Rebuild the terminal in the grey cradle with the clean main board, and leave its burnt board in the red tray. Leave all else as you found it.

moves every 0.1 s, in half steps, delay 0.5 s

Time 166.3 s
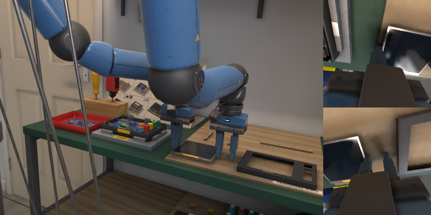C514 R552582447501600500589499455029e509517379 L516582464499600500590501456000e446505431

R426484553 L433484549
R422496554 L429496551
R421498553 L428498549
R420498551 L428498549
R421498553 L428498549
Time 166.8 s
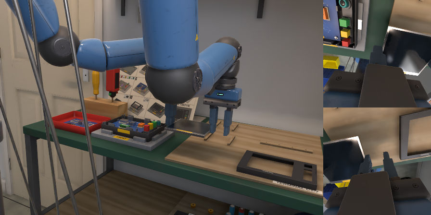C514 R545565451501600500589499455029e508516380 L509565469500600500590500456000e440508430

R421498553 L427498550
R419498554 L427498550
R419498554 L427498552
R421498553 L429500551
R427498550 L434500546
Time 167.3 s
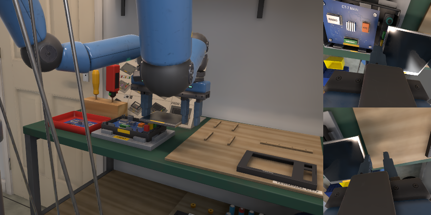C514 R524564465501600499589498455029e505515387 L489564483500600500590500456000e429512431

R435502544 L440502541
R451514531 L458514528
R470526520 L477528516
R485526510 L492526506
R493518504 L500518500
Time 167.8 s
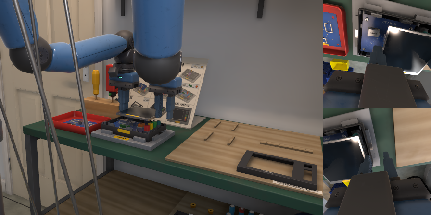C514 R504564479501600499589498455029e501511398 L469564497500600500590500456000e421514433

R496508502
L503502496
hold
hold
R497504504501498502500 L504508498501500497500
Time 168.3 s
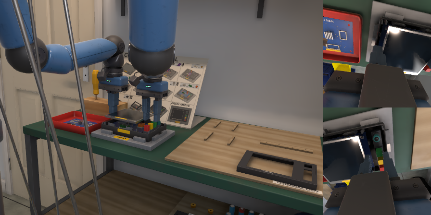C514 R496570485501600499589499455029e497508405 L460570503500600500590500456000e418514435

R499510503502496499500 L504514498500498496500
R497510504 L503514496
R496508502 L503510496
R496506502 L504508498
R496506502 L504506498
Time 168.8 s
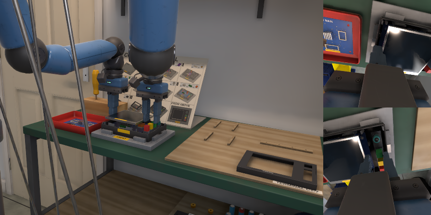C514 R496571485501600500589499455029e497508405 L460571502500600500590500456000e418514435

R496502502501500502500 L504504498
hold
hold
hold
R502500499 L496500502
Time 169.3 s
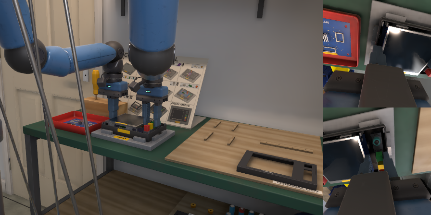C514 R496574485502600500590498456029e497508405 L460574502501600500590499456000e418514434

R506498495 L493498504
R506476495 L493480504
R507452496 L495464503
R519444488 L486460507
R536450478500500500540 L473466513
R560470463500500500540 L466476517
R581490453498500501540 L469488518
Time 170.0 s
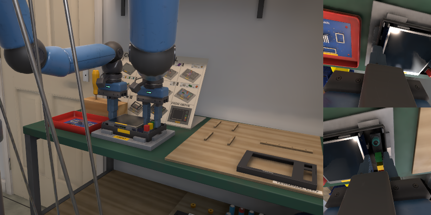C514 R497574484501600500590499456030e498508405 L460574503501600500590499456000e417514435

R590502446498500501540 L481496512
R591502446 L493498504
R591502446
R591502446 L499500498
R591502446
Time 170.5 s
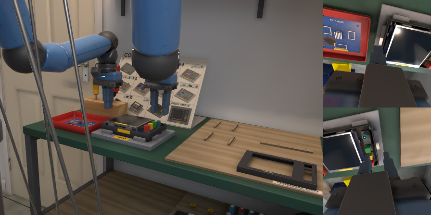C514 R505562480501600501590499456031e501511400 L454565506502600500590499456000e416514435

R591502446
R592500447499502498500
R592500447
R591502446
R591502446
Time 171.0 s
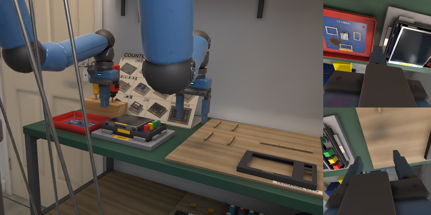C514 R530562465500600500590500456071e507514389 L452565507501600500590499456000e415514436

R590502446
R590500448500500500500
R592500447
R592500447
R586502448
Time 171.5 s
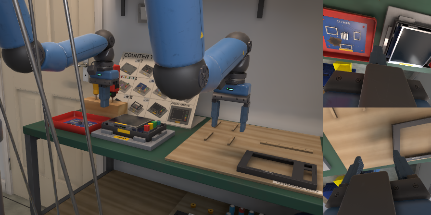C514 R555563450500600500590500456071e512515383 L452565507501600500590499456000e415514436

R580506454
R564514462
R547520472
R533532481
R524538486
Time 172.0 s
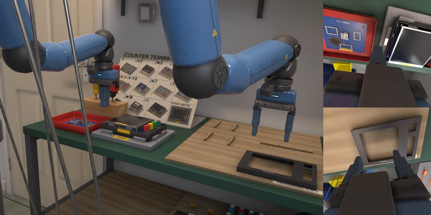C514 R580563436500600501590501456071e521514382 L452565507501600500590499456000e415514436

R515542490
R509540496
R504524498
hold
hold
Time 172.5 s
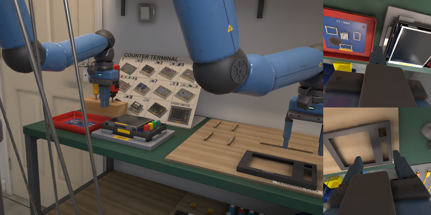C514 R596568426500600501590500456071e529511382 L452565507501600500590499456000e415514436

R497500499
R498502501
R500514500
R501526502498502501500
R501526502
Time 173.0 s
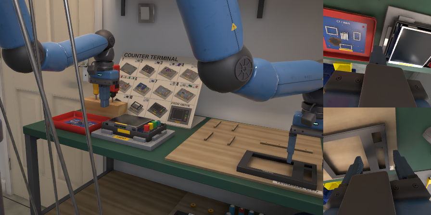C514 R599576425500600500590500456071e531510382 L452565507501600500590499456000e415514436

R500516500500500500500
R499508498
hold
hold
R498500501500500500460
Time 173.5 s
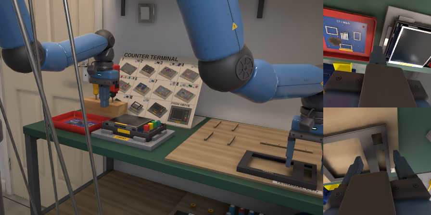C514 R599580425500600500589500455071e531510383 L452565507501600500590499456000e415514436

R500500500500500500460
R500500500500500500460
hold
R500498500500500500460
R499498498500500500460
R500500500500500500490
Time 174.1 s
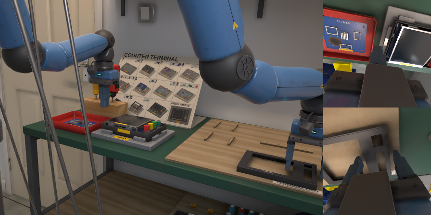C514 R598582425500600500589500455071e532510383 L452565507501600500590499456000e415514436

R500500500500500500490
R500498500500500500490
hold
hold
hold
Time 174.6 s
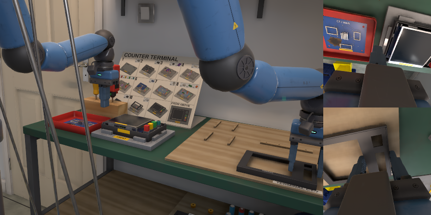C514 R598582425500600500589500455056e532510383 L452565507501600500590499456000e415514436

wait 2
R500482500
R498462501
R495438503
R486422507
R465426520
R443442533
R426468544
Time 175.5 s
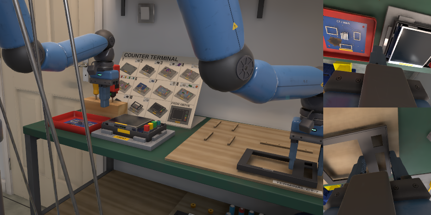C514 R599579425500600500589500455056e532510383 L452565507501600500590499456000e415514436

R418488550
R415498549
R415498549
R415498549
R415500549
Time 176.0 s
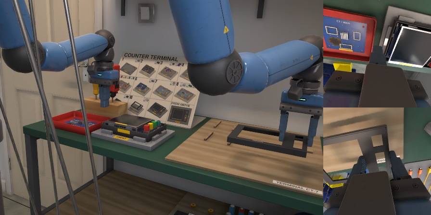C514 R589562430501600500589499455056e527512382 L452565507501600500590499456000e415514436

R415500549
R415498549
R415498549
R418500550
R418500550
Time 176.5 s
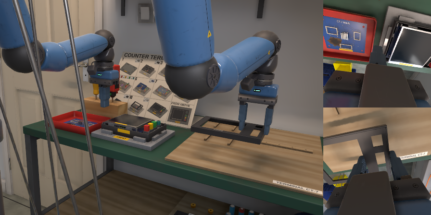C514 R566561444501600499589499455056e517515383 L452565507501600500590499456000e415514436

R415498549
R415498549
R416498551
R415498549
R415498549
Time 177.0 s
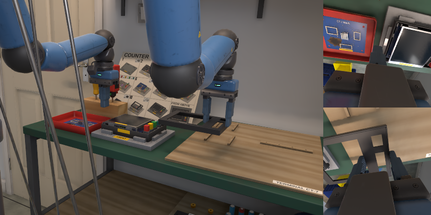C514 R543561458501600499589499455056e510515386 L452565507501600500590499456000e415514436

R417498548
R418498550
R422500546
R430502539
R450512529
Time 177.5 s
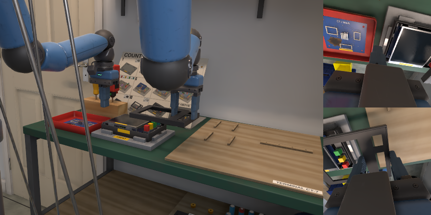C514 R519561471501600499589499455056e505513393 L452565507501600500590499456000e415514436

R467522519
R484524508
R496518502
R502510499
hold
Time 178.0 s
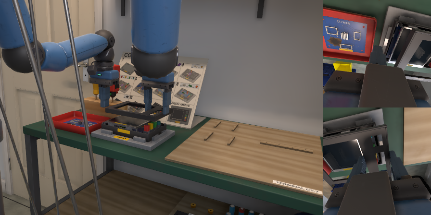C514 R498562484500600499589499455056e499509403 L452565507501600500590499456000e415514436

hold
hold
R500510500495500503500
R500518500491500504500
R500518500
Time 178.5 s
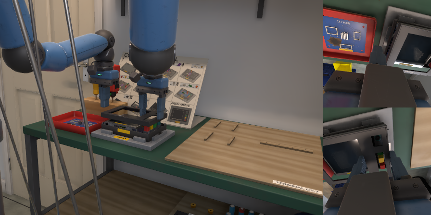C514 R496567485500600500589500455056e498508406 L452565507501600500590499456000e415514436

R500512500499502503500
R498506496
R497502495500500500500
R497502495504498498500
R498502496507500496500
R499504498507500496500
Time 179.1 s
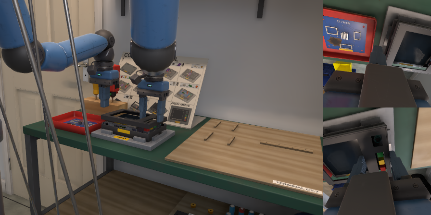C514 R496570485498600495589500455056e498506408 L452565507501600500590499456000e415514436

R500504500
R500502500
hold
hold
L520504490
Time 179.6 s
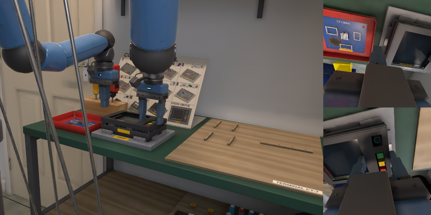C514 R495571485499600498589500454056e498507406 L452565507501600500590499456000e415514436

L539510480501502502500
L543514479
L536516482501502502500
L523518488
L511520495
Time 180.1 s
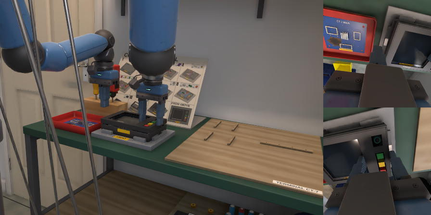C514 R495572485500600500589500455056e498508405 L452565507501600500590499456000e415514436

R500506500 L504518498
R500510500 L500516500
R500512500 L500514500
R500516500 L500516500
L497516499
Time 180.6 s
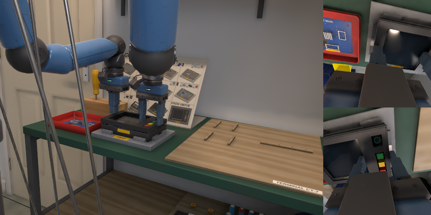C514 R495572485500600500589500455056e498508405 L461569502500600501589501455000e418514435

hold
hold
R499508498 L497510499
R499500498 L499502498
R499496498 L497492499
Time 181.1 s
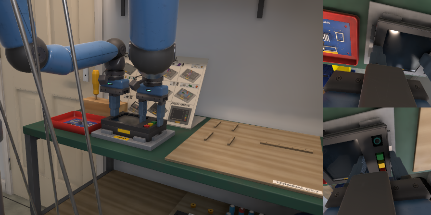C514 R496573485500600500589500455056e498507406 L462571502500600501589501455000e418514435

R497494499 L497486499
L499486498
hold
hold
hold
R497496499
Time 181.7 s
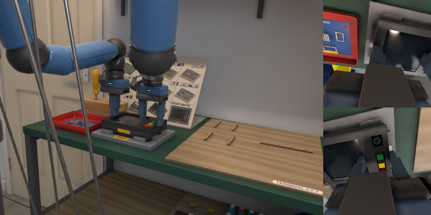C514 R496573485500600500589500455056e498508405 L462571502500600500589500455000e418514435

R497498499500500500513
hold
hold
hold
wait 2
R502496499 L497496499
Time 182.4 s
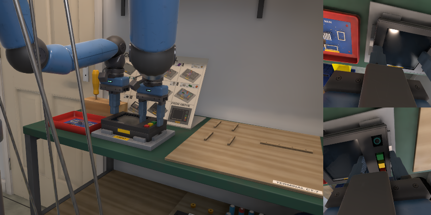C514 R496573485500600500589500455056e498508405 L462569502500600501589500455000e418514435

R502480499 L487476497
R503462496 L472456494502500499540
R508452480504500498500 L447454484509500496540
R516452461509500496525 L425460475520500490540
R528460435514500493500 L412464468523500488540
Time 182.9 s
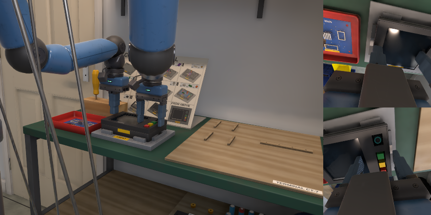C514 R495572485500600500589500455069e497508405 L461569502500600501589500455000e418514435

R539466416518500491500 L412466466523500488540
R543470407520500490500 L425472470520500490540
R542474410519500488500 L445480480514500493540
R536480428515500490500 L471490492508498498539
R528484448512500492500 L490498498
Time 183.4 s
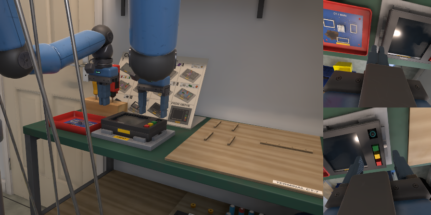C514 R497563481501600503589500455069e498511399 L451560499504600508589500455012e411517425

R515492472
R505498493502500499500
hold
hold
R499500498
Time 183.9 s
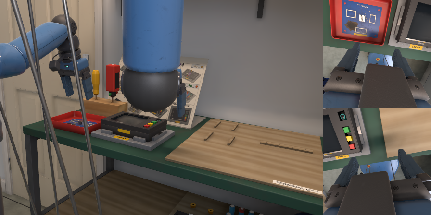C514 R507554458510597521589500455094e499518370 L433553492512596523589500455084e401519407

hold
hold
hold
hold
hold
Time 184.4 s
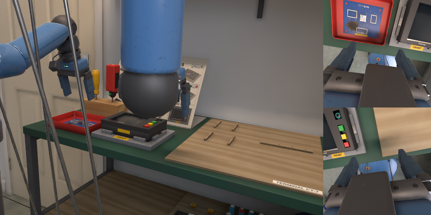C514 R509553455511597523589500455094e499519365 L433554493511597523590500456094e401519407

hold
hold
hold
hold
hold
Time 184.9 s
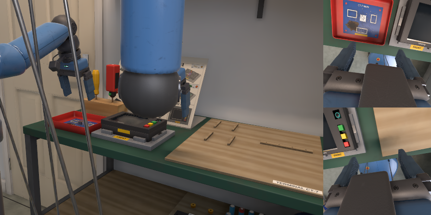C514 R509553455511597523589500455094e499519364 L433553493511597523590500456094e401519407

hold
hold
hold
hold
hold
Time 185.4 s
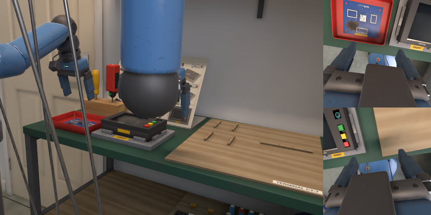C514 R509553455511597523589500455094e499519364 L433553493511597524590500456094e401519407

done
